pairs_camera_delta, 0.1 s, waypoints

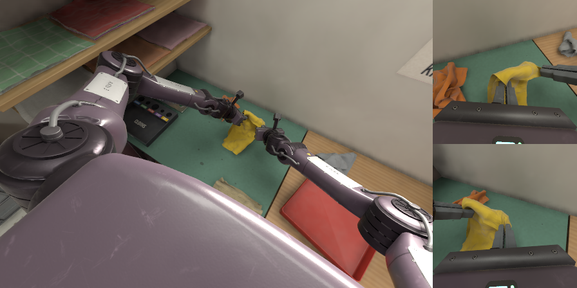R 225 -77 820, 4 -37 93, 100 5 -2, 3. L 135 -131 851, 61 5 79, 50 75 -44, 3. Base. Head 35 59. Camera 834, 0 -51 -86

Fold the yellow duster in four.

R: position x=+8 y=-8 z=+3 rotation rx=-2.8 ry=+0.3 rz=-0.4 grip=+2 | L: position x=+6 y=-11 z=+2 rotation rx=-1.2 ry=-1.3 rz=+1.8 grip=+1 | base forward=+0 left=+0 turn_left=+0.0
